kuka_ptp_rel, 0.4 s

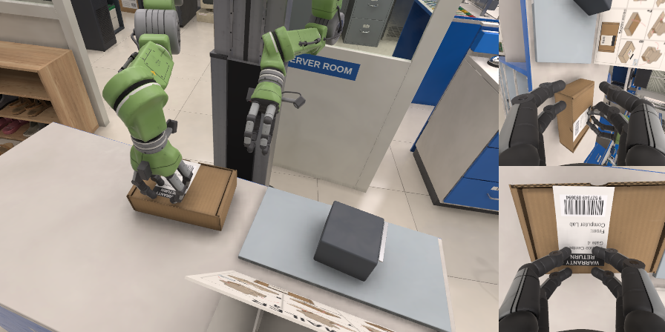R joints -26 27 27 43 134 132 62, 534 37 83, -13 -1 -99, -11 99 0, 30, tips 18 -23 147, 18 23 146, -18 22 146, -18 -24 146. L joints -14 -54 20 134 143 64 8, 375 192 143, 76 8 -64, 64 7 76, 50, tips 18 33 146, 18 -33 147, -18 -33 147, -18 33 146. Torso joints 818. Base. Camera 894 329 573, -70 -21 -68, -33 94 6

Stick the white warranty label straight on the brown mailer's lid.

R: PTP_REL {A1 -0.06, A2 -1.02, A3 0.96, A4 0.59, A5 -0.58, A6 0.89, A7 -0.50}
R: GRIP(30.5)
R: SET_ring({ring_x 0.0, ring_y 1.5, ring_z 0.6})
L: PTP_REL {A1 -0.04, A2 -0.03, A3 -0.01, A4 0.03, A5 -0.04, A6 -0.01, A7 0.06}
L: GRIP(49.8)
